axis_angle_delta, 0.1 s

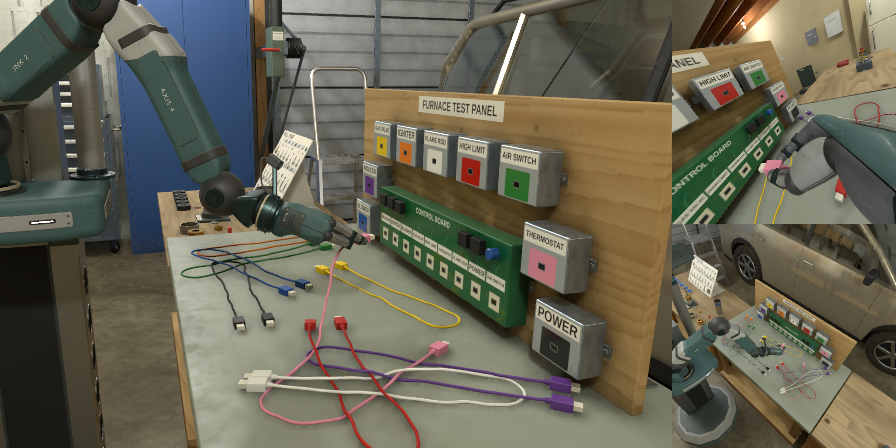R 331 612 131, -20 88 -42, 98 21 -2, 5, tips 16 33 124, 16 60 125, 6 45 63. Base. Camera 1231 289 395, -92 30 -24, 30 95 0

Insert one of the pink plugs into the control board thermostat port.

position: 0.1 0.0 0.0; gripper: 0.0; thumb: 0.2 1.8 -0.6; index: 0.3 -1.8 -0.7; middle: 0.0 0.0 0.0
base: -5.6 0.0 0.0
